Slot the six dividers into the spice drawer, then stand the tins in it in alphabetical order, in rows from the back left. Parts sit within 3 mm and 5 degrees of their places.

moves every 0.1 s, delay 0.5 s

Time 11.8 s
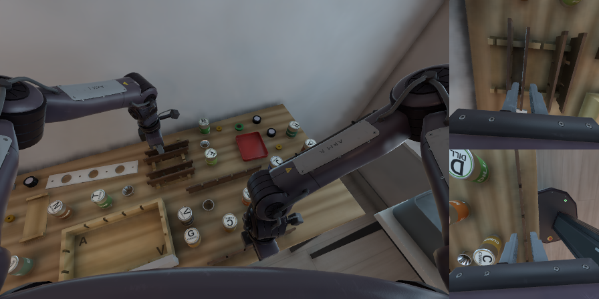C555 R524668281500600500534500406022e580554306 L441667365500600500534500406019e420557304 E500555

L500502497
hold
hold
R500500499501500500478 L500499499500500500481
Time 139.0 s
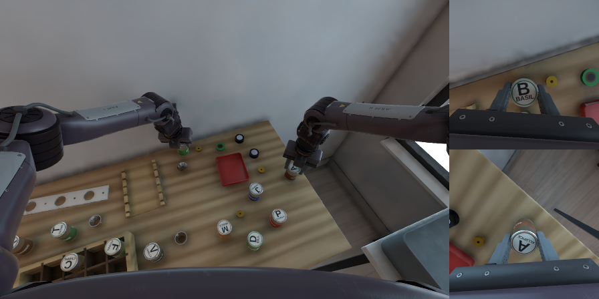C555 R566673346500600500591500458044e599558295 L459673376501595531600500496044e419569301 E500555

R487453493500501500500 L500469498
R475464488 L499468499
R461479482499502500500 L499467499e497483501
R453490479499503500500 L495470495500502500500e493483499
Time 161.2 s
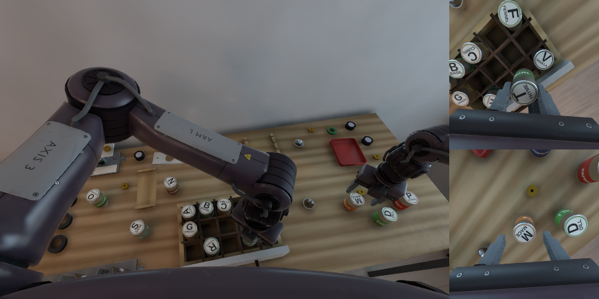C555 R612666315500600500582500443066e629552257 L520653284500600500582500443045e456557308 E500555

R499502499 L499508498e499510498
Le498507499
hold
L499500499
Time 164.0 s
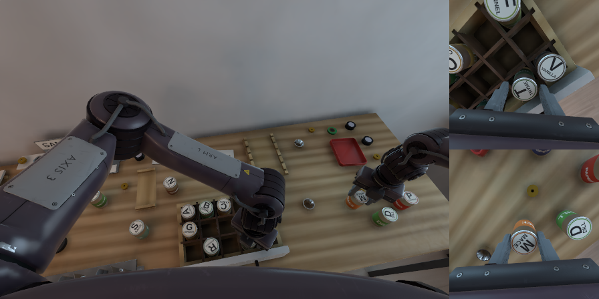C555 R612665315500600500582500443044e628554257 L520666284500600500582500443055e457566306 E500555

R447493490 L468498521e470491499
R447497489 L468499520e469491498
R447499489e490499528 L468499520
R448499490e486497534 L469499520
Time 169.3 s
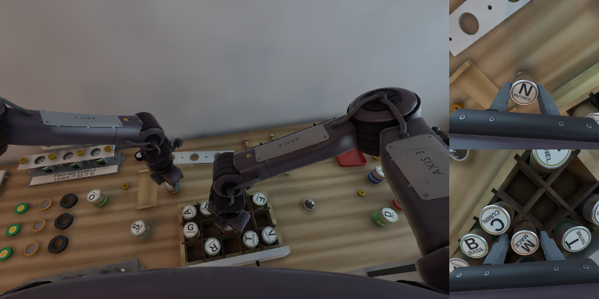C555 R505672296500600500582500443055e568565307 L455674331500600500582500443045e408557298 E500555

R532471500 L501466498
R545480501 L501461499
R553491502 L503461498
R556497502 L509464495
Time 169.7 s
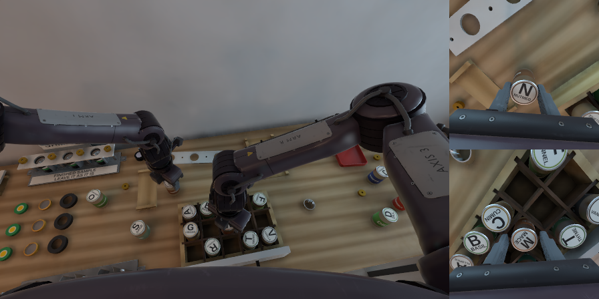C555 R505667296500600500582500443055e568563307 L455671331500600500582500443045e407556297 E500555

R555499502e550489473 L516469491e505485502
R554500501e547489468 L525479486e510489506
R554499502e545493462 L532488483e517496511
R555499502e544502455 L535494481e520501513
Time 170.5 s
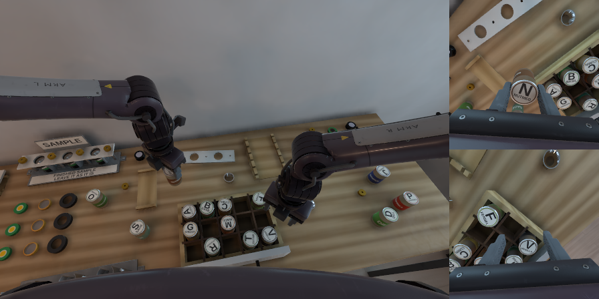C555 R545656298500600500582500443066e605549292 L463644327500600500582500443045e404542295 E500555

R554499503 L534500481e528505511
R553499502 L534500481e531504510
R553499502 L534499481
R553499502 L534500481
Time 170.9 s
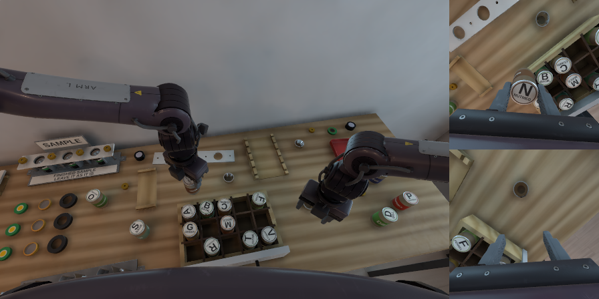C555 R569656299500600500582500443066e623550270 L479643319500600500582500443045e413542301 E500555

R553499502 L534501481
R553500502 L532502482
R552502502 L530504483
R547505502 L525507486
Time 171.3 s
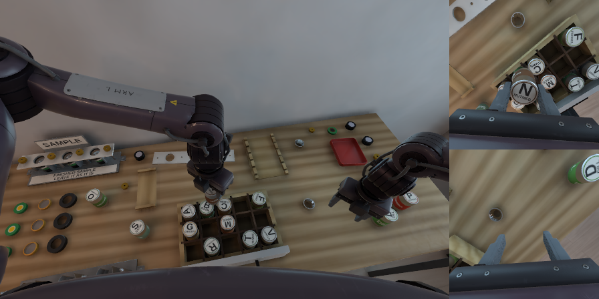C555 R593656301500600500582500443066e631551250 L495643310500600500582500443045e426544306 E500555

R540509502 L519510489
R527512501 L511512492e517506499
R514513500 L505511495
R505508499 L501506498
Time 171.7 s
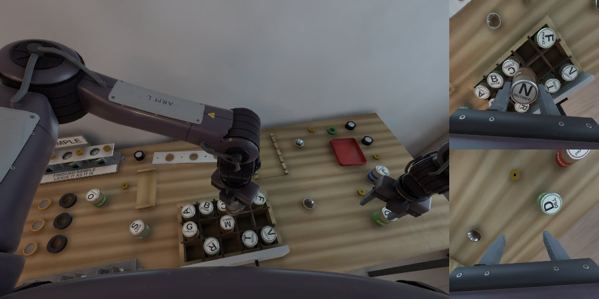C555 R615656302500600500582500443066e632552239 L508644304500600500582500443045e440547309 E500555

R500502499
hold
hold
hold
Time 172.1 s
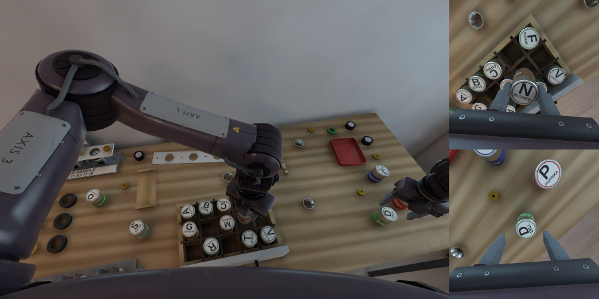C555 R633662303499600499582500443066e632552240 L517649299500600500582500443045e449551309 E500555

hold
R498499499 L498499499
R497499499
L498500499
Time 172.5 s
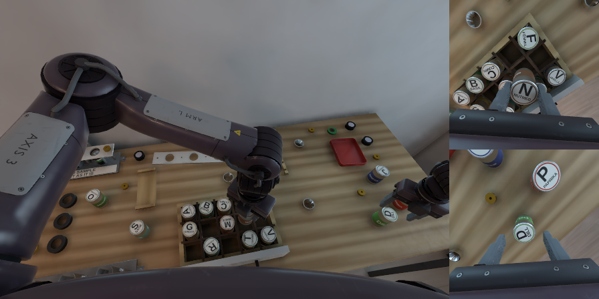C555 R634663303500600500582500443066e632552241 L518650298500600500582500443045e451552309 E500555

hold
hold
hold
R499506498 L500507499
R499513497 L500516499
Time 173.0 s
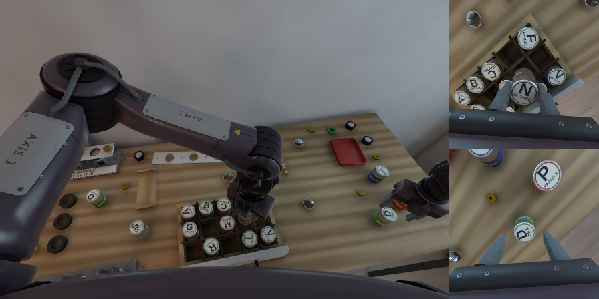C555 R634663303500600500582500443066e632552241 L517650298500600500582500443045e450552309 E500555

R499516498 L500529500
R499514499 L499538499
R499511499 L499535499
R499508498 L499525499e508513497
R499504498 L499515498
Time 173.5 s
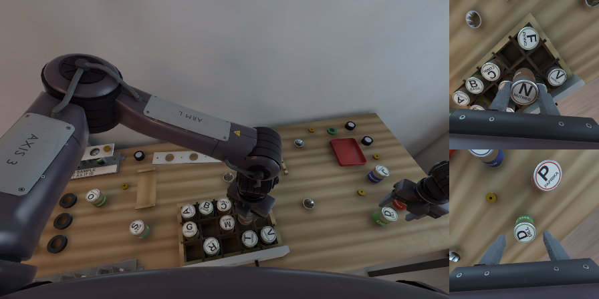C555 R634665303500600500582500443066e632552242 L518652299500600500582500443045e451553309 E500555

R499501498 L499508498
R499500499
hold
hold
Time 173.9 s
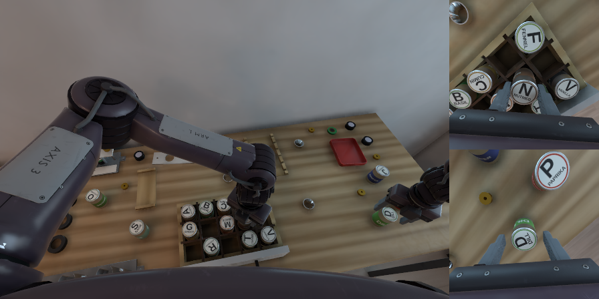C555 R634671303500600500582500443066e631553245 L518666299500600499582500443045e453562307 E500555

R499499500500500500471 L498500499500500500510
hold
hold
hold
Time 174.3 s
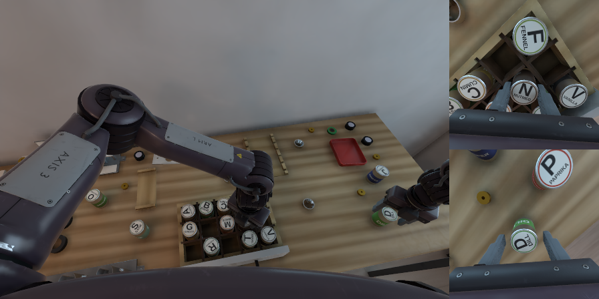C555 R634673303500600500582500443066e631553247 L518671299500600500582500443045e455564307 E500555

hold
hold
hold
hold
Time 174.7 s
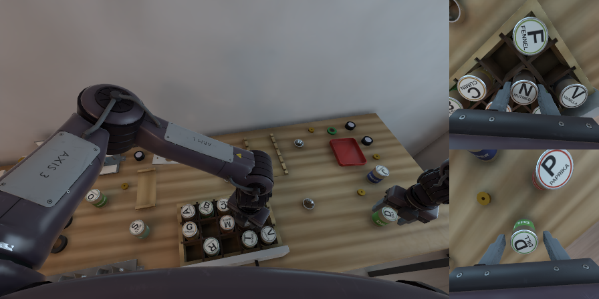C555 R634673303500600500582500443066e631553247 L518671299500600500582500443045e454564307 E500555

hold
R499498499500501500490
hold
hold
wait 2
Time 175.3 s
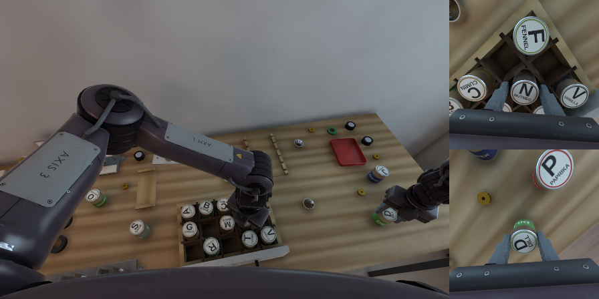C555 R634673303500600500582500443045e631553247 L518671299500600500582500443055e454564307 E500555

hold
R499487498 L499493499
R499473498 L499485499
R499460498 L498476499
R498452499 L494472498500500500511
R492451500 L483476498
R483456500 L471483497e475484503
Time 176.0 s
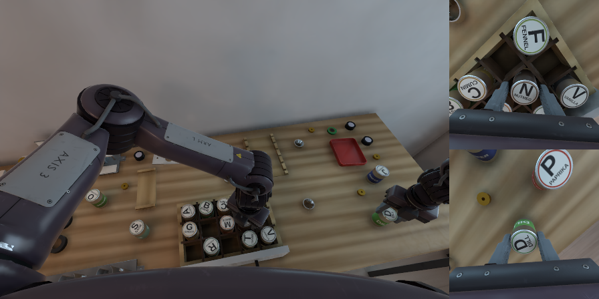C555 R634673303500600499582500443045e631553247 L518671299500600500582500443055e454564307 E500555

R467469502 L465489497
R454484503 L464494497
R448493504 L463497497
R447497504 L463499497
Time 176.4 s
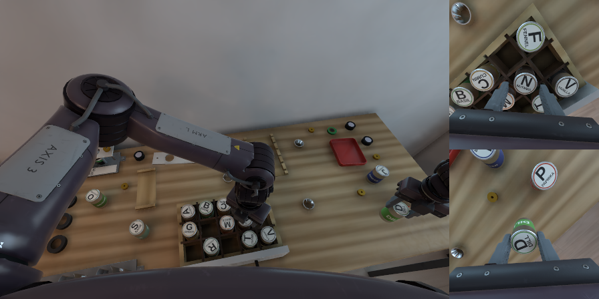C555 R633657303500600500582500443045e632552237 L517662299500600500582500443055e451559308 E500555

R447499503 L463499496e469492494
R447499503 L464499496
R447499503 L464500496
R448500503 L463501497
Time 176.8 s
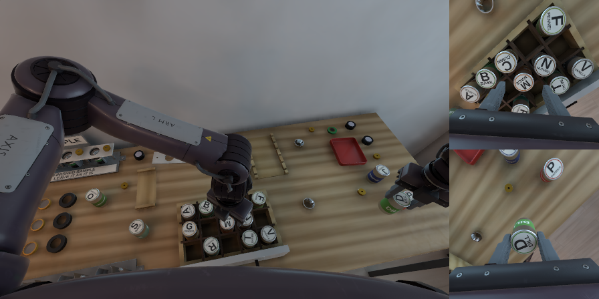C555 R621643304500600500582500443045e632551235 L503656298500600500582500443066e438553309 E500555

R447499504 L463500497
R447499503 L463499496e468493484
R448499503e480498545 L463499496e468493481
R448499504e476497546 L464500497e465500475
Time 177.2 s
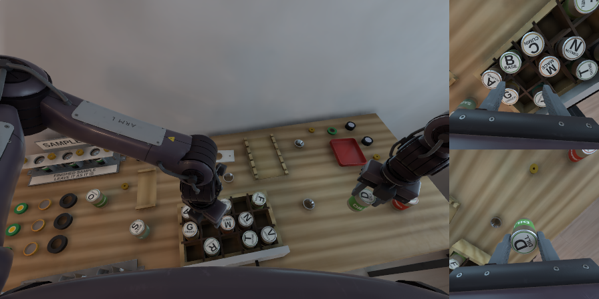C555 R597643306500600499582500443045e632551246 L487656296500600500582500443066e423551306 E500555

R448498504e471499545 L463500496e462506471
R448499503e466493544 L463500496e464505469
R447499503e461493543 L463501496501500500500e466504465
R448499503e458494540 L464502497e469506464
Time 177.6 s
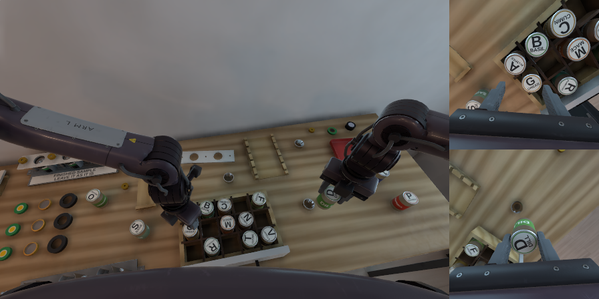C555 R574643308500600499582500443045e627551263 L471656295500600500582500443066e408548299 E500555

R448500503e454493536 L467503496e475510463
R450502503e454497531 L469505497e479507467
R455506503e458505524 L474508497e486504475
R463510503e464510518 L482510498
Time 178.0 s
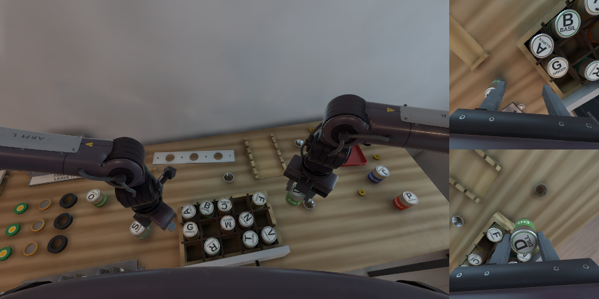C555 R551643310500600499582500443045e615549283 L455656294500600499582500443066e391549286 E500555

R476513501e474509511 L490511499
R488514500e485509505 L496510499
R497509500 L499505499
R500501499
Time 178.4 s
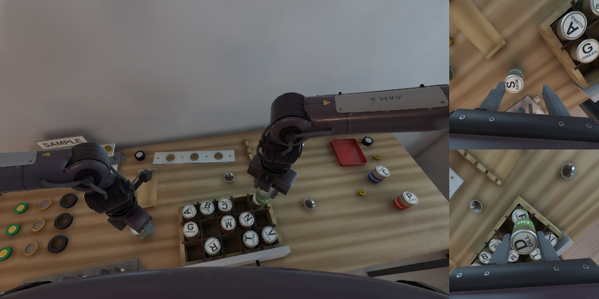C555 R529644312500600499582499443045e595547299 L440658293500600500582500443066e380552269 E500555

hold
hold
hold
hold
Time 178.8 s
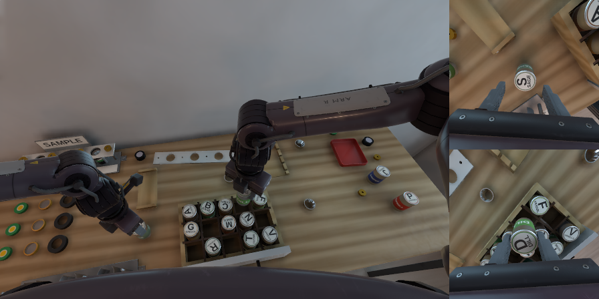C555 R517649313500600499582499443045e584550305 L434663293500600500582500443066e378554265 E500555

R502500500
R503500500 L503499499
hold
hold
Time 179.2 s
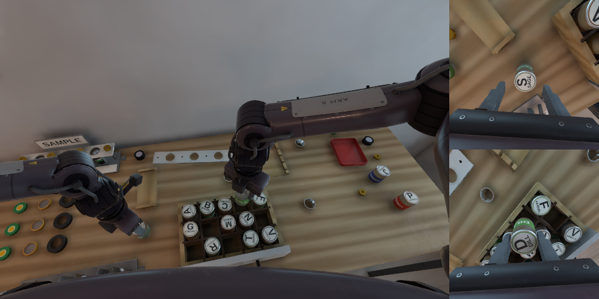C555 R516649313500600500582500443045e583550305 L434663293500600500582500443066e377554264 E500555

hold
R501507498 L501507499
R501516498500499500500 L502515500
R501529499 L502517500e504511506
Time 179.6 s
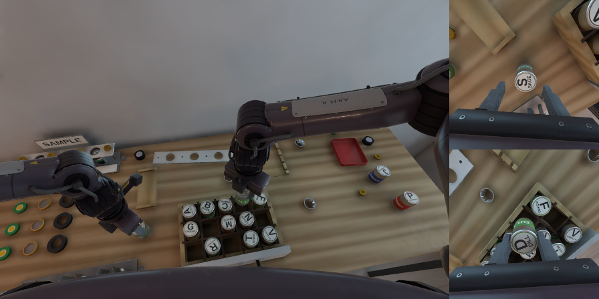C555 R517649313500600500582500443045e583550305 L434663293500600500582500443066e378554265 E500555

R502538500 L502514500
R501535499 L501512498
R501526498 L501508499
R502515498 L500505498
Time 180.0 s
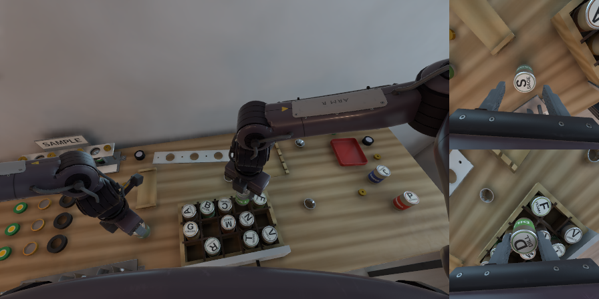C555 R517651313500600500582500443045e583551305 L435664293500600500582500443066e378554266 E500555

R501507498 L501502498
R501502499 L501500499
hold
hold
